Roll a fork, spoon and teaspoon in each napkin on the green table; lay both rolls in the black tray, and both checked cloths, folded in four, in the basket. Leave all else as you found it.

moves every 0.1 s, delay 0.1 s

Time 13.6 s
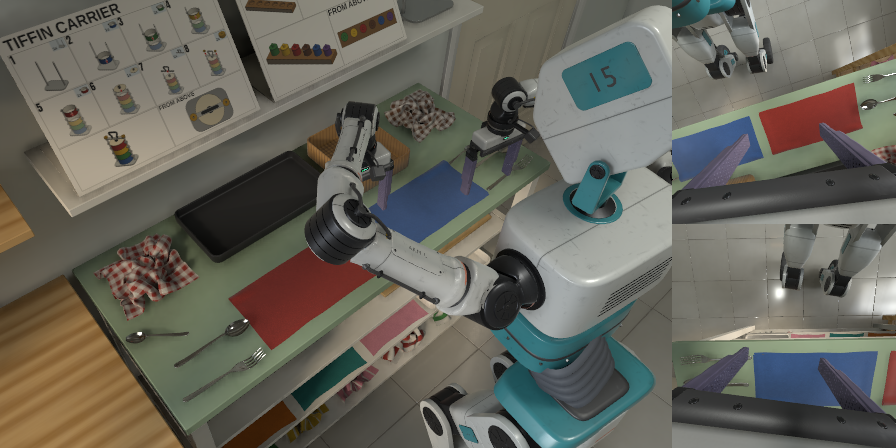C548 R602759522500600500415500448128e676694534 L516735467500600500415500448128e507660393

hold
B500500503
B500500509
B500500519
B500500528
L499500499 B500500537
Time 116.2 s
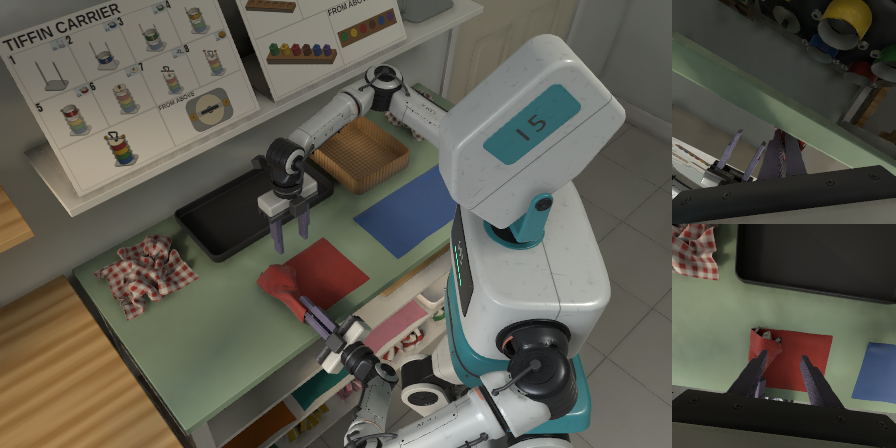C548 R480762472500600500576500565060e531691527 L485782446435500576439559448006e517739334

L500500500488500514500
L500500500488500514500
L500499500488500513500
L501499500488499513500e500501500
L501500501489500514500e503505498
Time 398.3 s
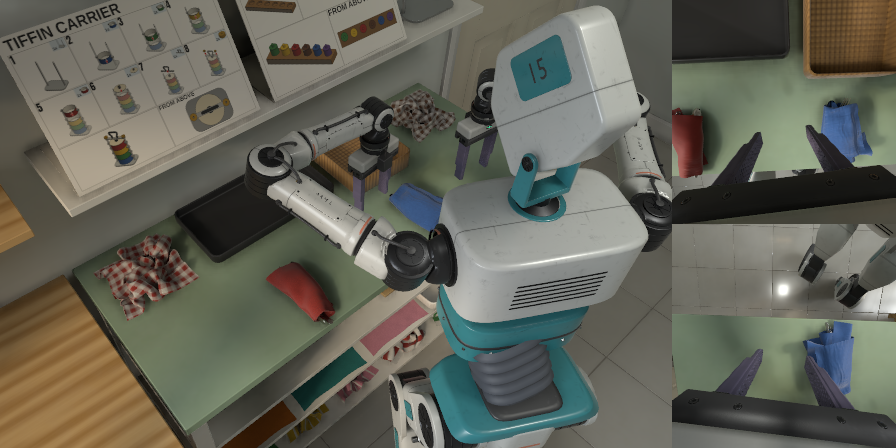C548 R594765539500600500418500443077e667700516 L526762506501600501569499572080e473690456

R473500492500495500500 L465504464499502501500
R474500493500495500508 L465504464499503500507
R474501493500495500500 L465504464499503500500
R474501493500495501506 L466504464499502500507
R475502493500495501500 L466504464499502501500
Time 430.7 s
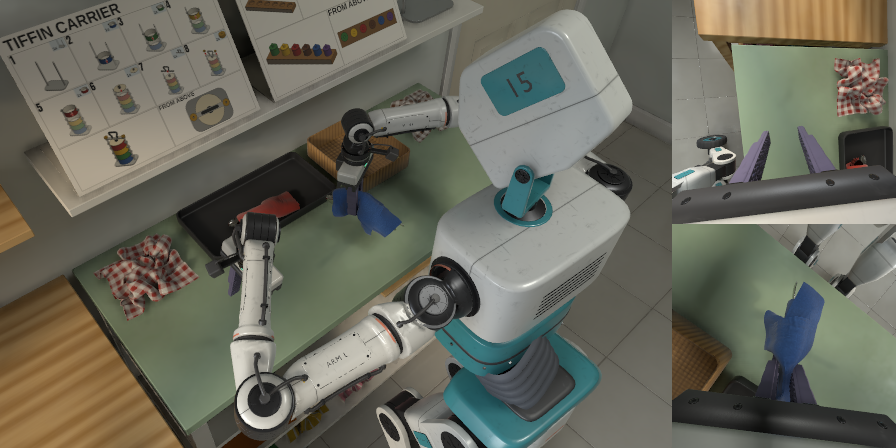C548 R514770505500600500466500406016e588702520 L456756422477597510430476567051e480707342

B500500575
B500500572
B500500568
B500500562
R500499501499500500497 L500500501 B500500554
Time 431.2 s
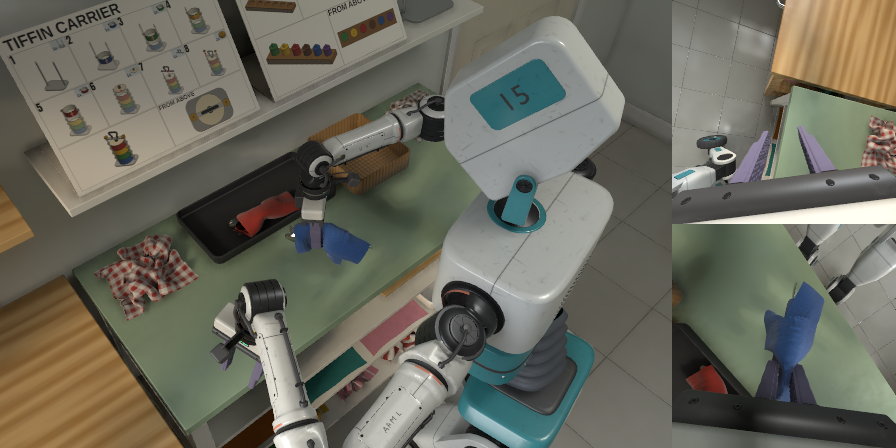C548 R493770477500600500494500400016e558702513 L460756381475597503414476545051e506707312

B500500546
B500500538
B500500529
R501500501 B500500518
L499500501 B500500508
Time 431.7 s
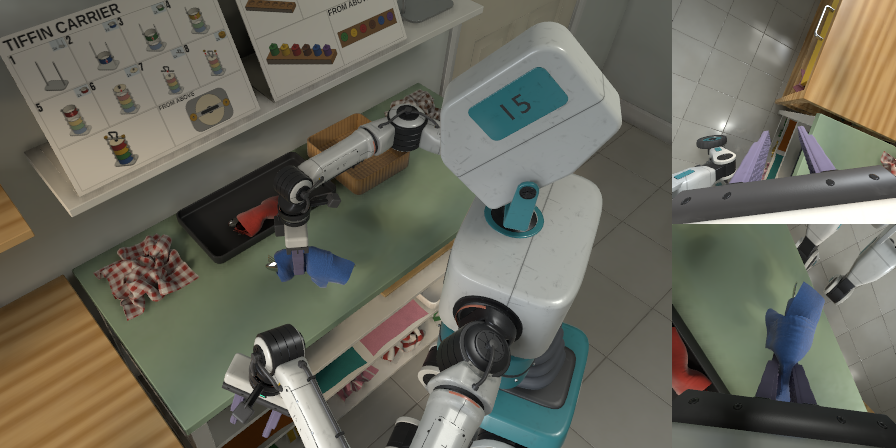C548 R484770459500600500511500401016e543702505 L468756359475597499408476530051e524707298

L499500502
hold
R500499500
hold
hold
hold
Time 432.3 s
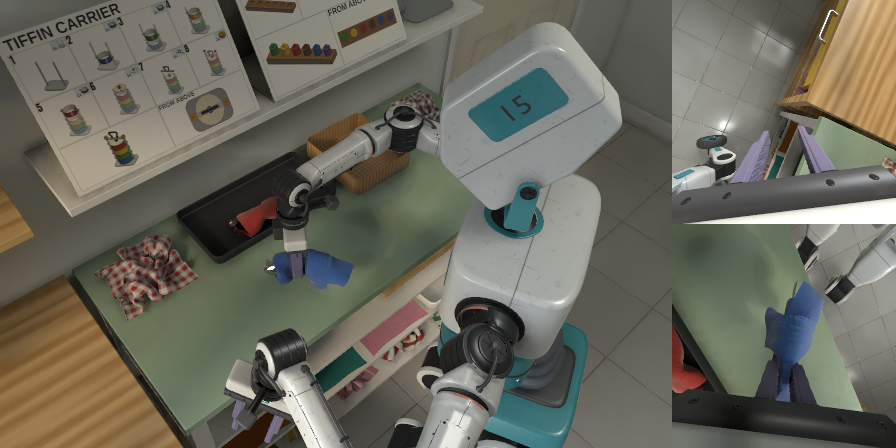C548 R483770458500600500512500401016e542702505 L468756358475597498407476528051e525707297

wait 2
R500499501500502500500
R500498503500504501500
R499496507501507502500
R499495509501510502500
R499494511501513502500
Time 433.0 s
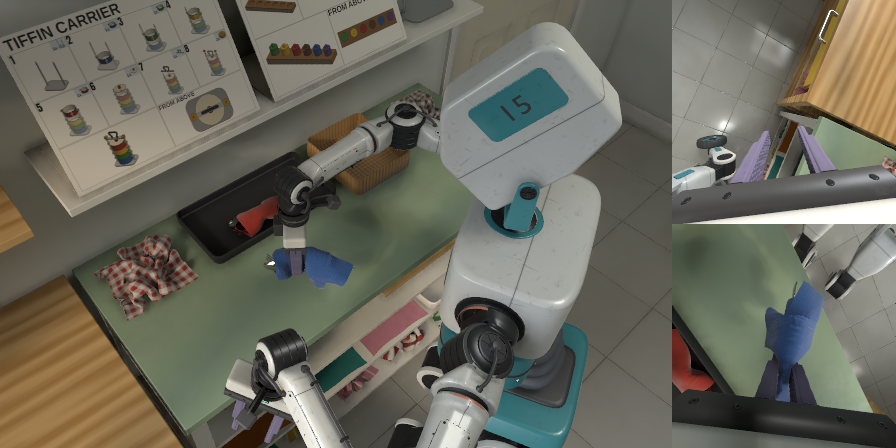C548 R483769460498600501504501400016e542701506 L468756358475597499407476528051e525707297

R498493513502515503500
R498492514502515503500
R499492514502515503500
R499492514502516503500
R499492514501516503500
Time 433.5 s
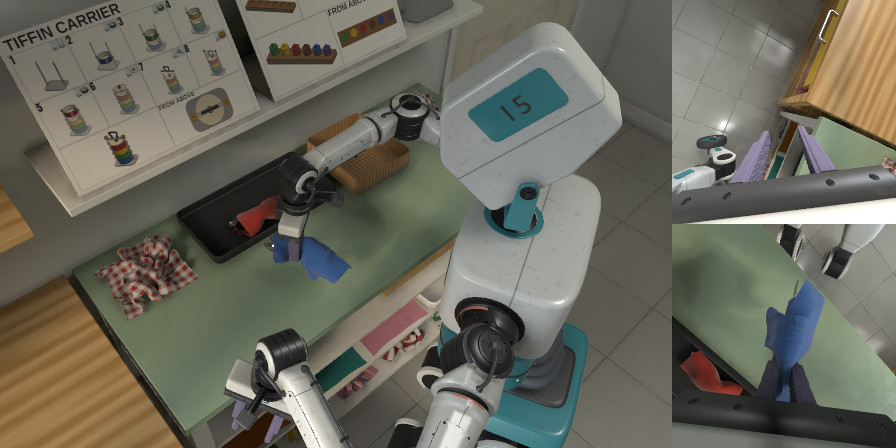C548 R482765467494600506475504403016e545699510 L468756358475597499407476528051e525707297

R498492515501516503500
R498493515501516503500
R497495514501515504500
R496496515501515505500
R496498516501515505500
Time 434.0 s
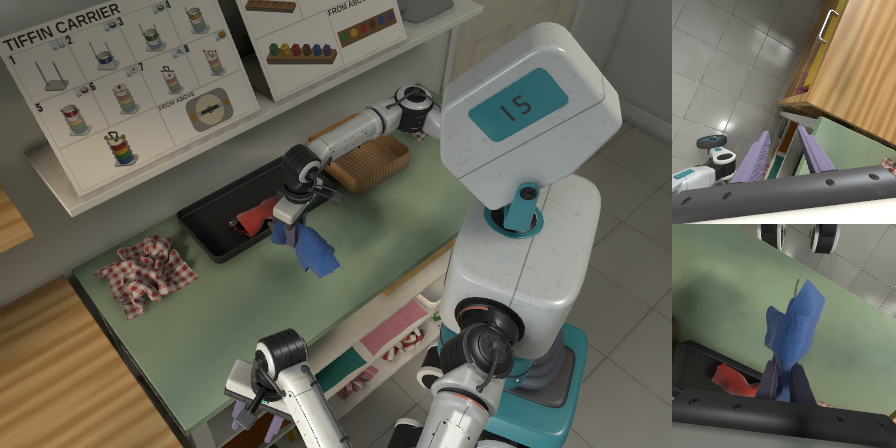C548 R481762475489599510447503415016e547696514 L468756357475597499407476528051e525707297

R496498516500515506500
R495499516500515506500
R495499517500515506500
R496499517500515506500
R496499517500515506497
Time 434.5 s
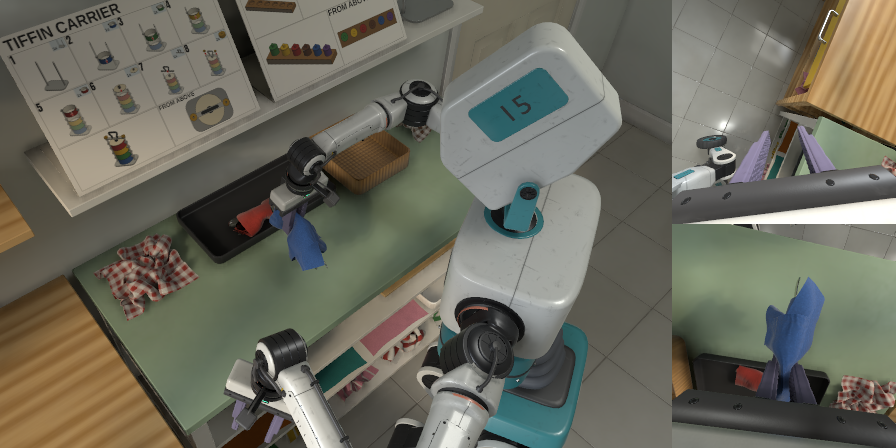C548 R478761485482597515425497434016e550695519 L468756357475597499407476528051e525707297

R495499517500515507500
R495499516499515507497
R496498517499515506500
R496499517500515506500
R496499517500515506500
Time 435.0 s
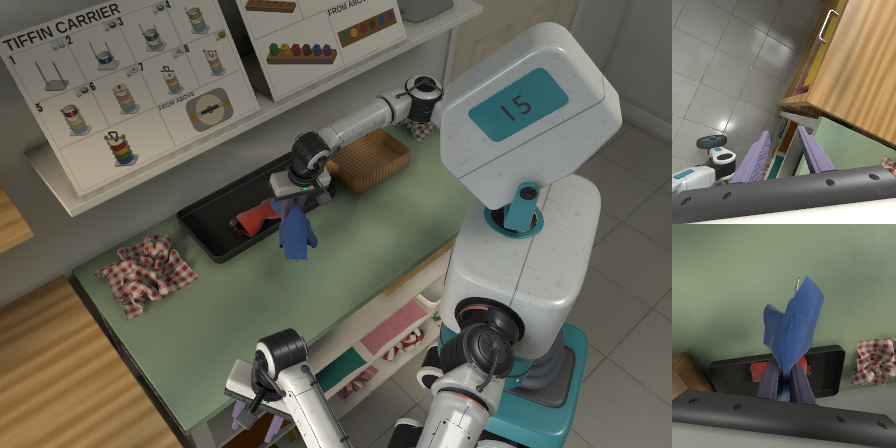C548 R476761494476595521410486459015e553695523 L468756358475597499407476528051e525707297

R496499517500515506500
R496499517500515506500
R496499517501515506500
R496499517500515506500
R495498518500514507500
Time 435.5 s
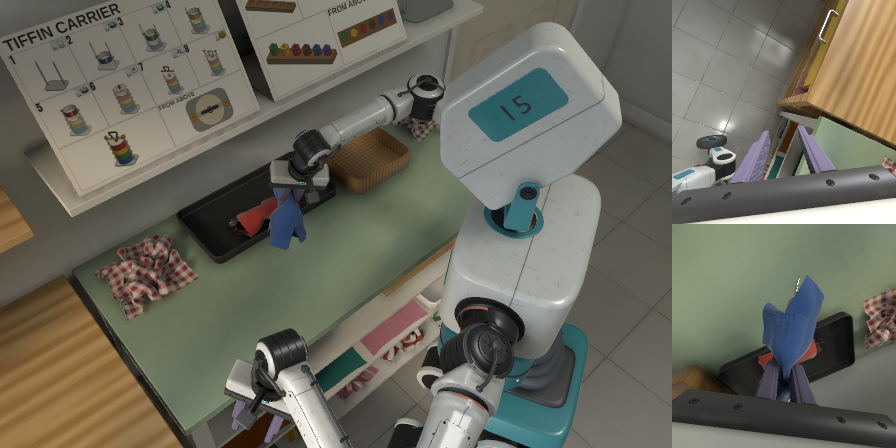C548 R474760503472592529404476486016e555696525 L468756358475597499407476528051e525707297

R494499518500514508500
R494500518499514508500
R492501519499513509500
R490501521499513510500
R490501521499513510500
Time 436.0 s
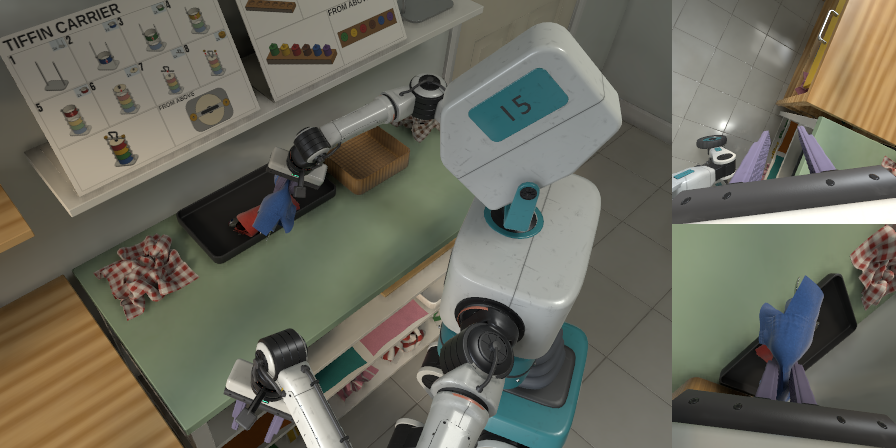C548 R470761514467588535409461511015e557697528 L468756358475597499407476528051e525707297

R490501520499512510500
R489501520499512511500
R489501521499512511500
R489501521499512511500
R490501521499512511500
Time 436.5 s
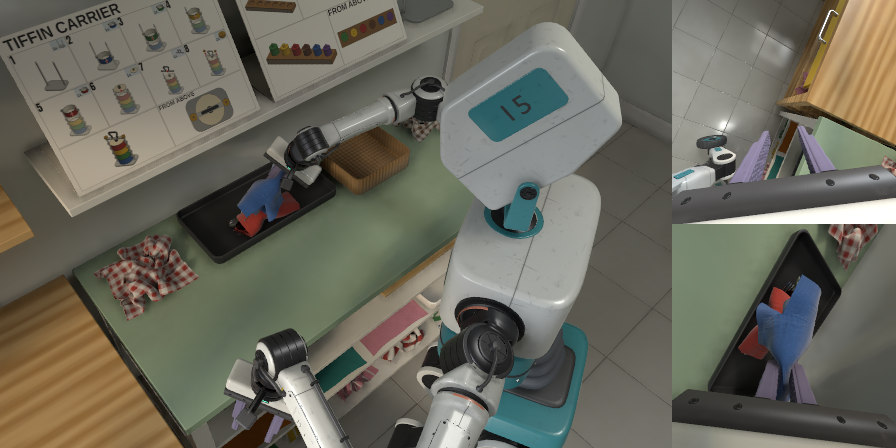C548 R464761526460581542423445533015e559700530 L468756358475597499407476528051e525707297

R490501520499512511500
R490501521499512510500
R490502520500511509500
R490503518500510508500
R490505516500507507500
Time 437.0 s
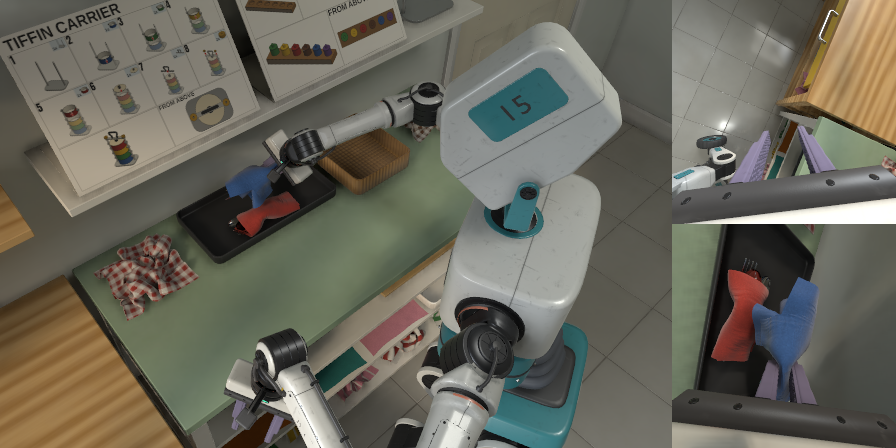C548 R459763537455574551444433549015e559704530 L468756358475597498407476528051e525707297

R490507516500505505500
R490508515500503503500
R489508513500501502500
R489510512500500502500
R490510512501501502500
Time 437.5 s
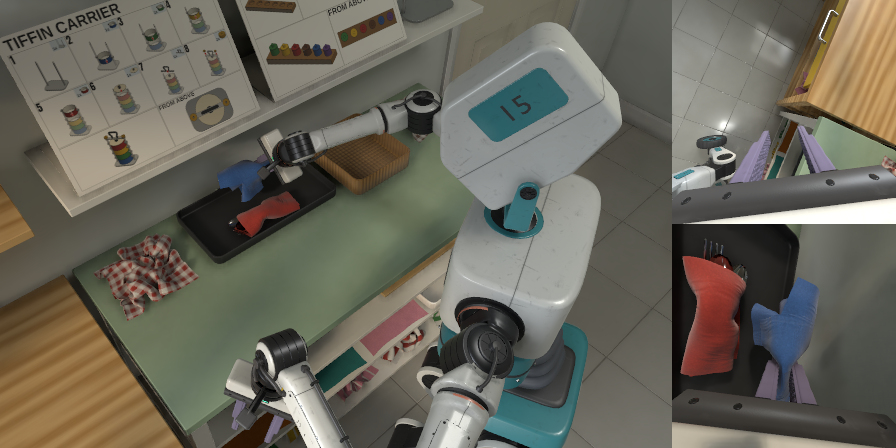C548 R453767545454571553452429553015e556708528 L468756358475597498407476528051e525707297

R492508511
R493507509500500501500
R494504507500500501500
R496502504
R498501501500500501500
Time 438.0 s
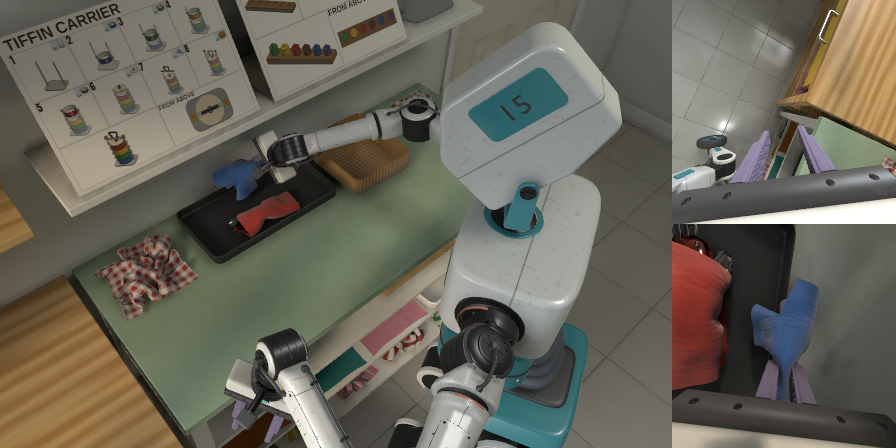C548 R449771550453570554454428553015e554711525 L468756358475597498407476528051e525707297

hold
hold
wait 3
R499500501
R498500502501500500500
R497500504501500501500
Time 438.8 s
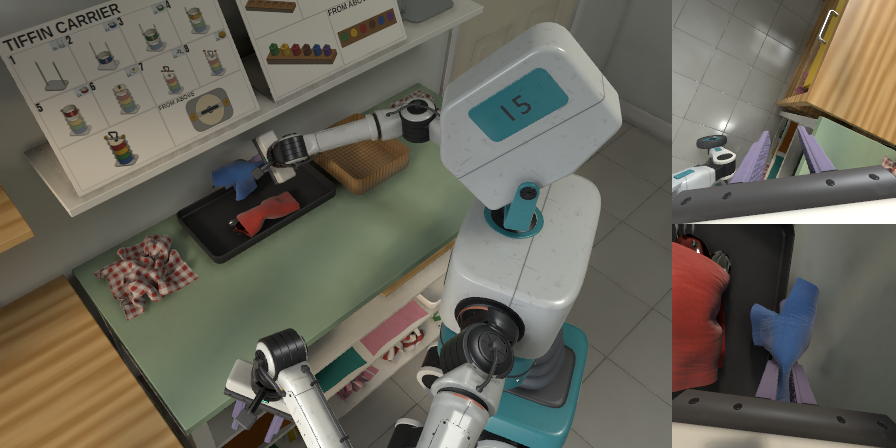C548 R448771551453569554455428553015e554712524 L468756358475597498407476528051e525707297

R496501505502500502500
R496503505
R497504503
R499505501
R501507498499500500500
